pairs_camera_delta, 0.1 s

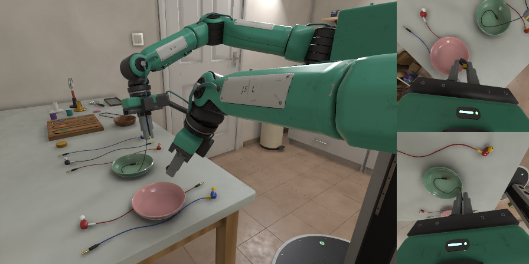R -156 10 695, 16 98 15, 76 -21 62, 4. L -57 85 525, -45 76 48, 32 -36 88, 19. Camera 358, -1 -93 -37

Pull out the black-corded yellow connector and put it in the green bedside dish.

R: position x=-39 y=+16 z=+16 rotation rx=+0.7 ry=+0.2 rz=-0.2 grip=-4 | L: position x=+0 y=+1 z=-1 rotation rx=+0.1 ry=+0.0 rz=+0.0 grip=-19
